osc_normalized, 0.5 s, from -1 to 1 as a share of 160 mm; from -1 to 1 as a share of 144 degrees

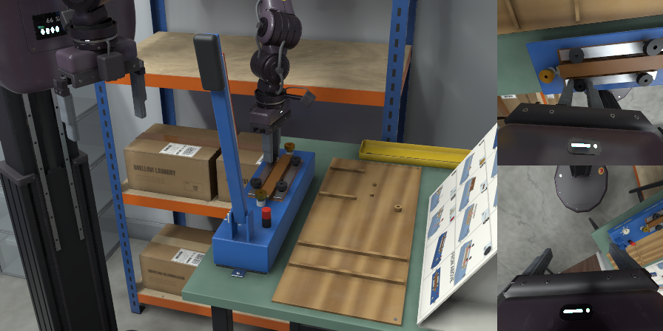R 268 -32 325, 0 0 -100, 0 100 0, 110. L 203 398 87, 0 0 -100, 30 -95 0, 24. Base. Camera 1037 -448 676, -65 60 -46, 69 72 -3

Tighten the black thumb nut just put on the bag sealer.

[0.000, 0.000, 0.000, 0.000, 0.000, 0.000, -1.00, 0.004, 0.003, 0.000, 0.000, 0.002, -0.374, 0.77, 0.000, 0.000, 0.000]
